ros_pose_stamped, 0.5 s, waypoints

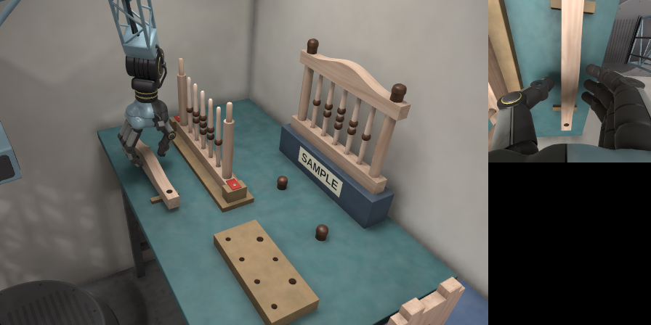R 507 11 78, -7 1 -100, -99 9 7, 55, tips 0 -41 176, 30 37 178, 0 37 178, -30 37 178. Base. Camera 145 -923 758, 49 64 -59, 81 -59 4
pose: {position: {x: 0.5072, y: 0.0108, z: 0.0783}, orientation: {x: 0.675, y: -0.737, z: -0.028, w: 0.025}}
gripper: {position: 0.0551}
thumb: {thumb_x: 0.0000, thumb_y: -0.0410, thumb_z: 0.1758}
index: {index_x: 0.0303, index_y: 0.0370, index_z: 0.1784}
middle: {middle_x: 0.0000, middle_y: 0.0374, middle_z: 0.1780}
ring: {ring_x: -0.0303, ring_y: 0.0367, ring_z: 0.1783}
base: {forward: 0.0000, left: 0.0000, turn_left: 0.000}

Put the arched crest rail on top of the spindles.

pose: {position: {x: 0.5073, y: 0.0112, z: 0.0568}, orientation: {x: 0.675, y: -0.737, z: -0.027, w: 0.024}}
gripper: {position: 0.0373}
thumb: {thumb_x: 0.0000, thumb_y: -0.0319, thumb_z: 0.1758}
index: {index_x: 0.0303, index_y: 0.0254, index_z: 0.1783}
middle: {middle_x: 0.0000, middle_y: 0.0278, middle_z: 0.1780}
ring: {ring_x: -0.0303, ring_y: 0.0271, ring_z: 0.1783}
base: {forward: -0.0001, left: 0.0000, turn_left: 0.000}
